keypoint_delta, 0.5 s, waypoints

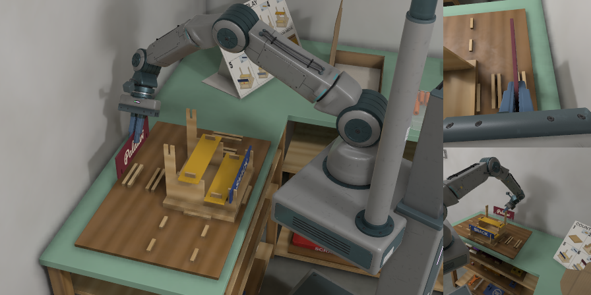R -247 1022 1384, -17 82 -54, -96 -1 29, 5. Base. Camera 1170, 0 61 80, 100 -1 0

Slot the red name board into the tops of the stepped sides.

R591353481495500501505500498 B500500500
